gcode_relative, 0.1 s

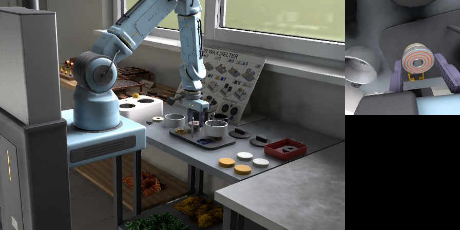R 470 0 48, 0 0 -100, -1 -100 0, 53. Base. Camera -598 -1191 556, 61 74 -29, 78 -63 2

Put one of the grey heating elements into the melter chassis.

G91 G1 X0.2 Y0.1 Z-2.6 A0.0 B0.0 C0.0 S43.0
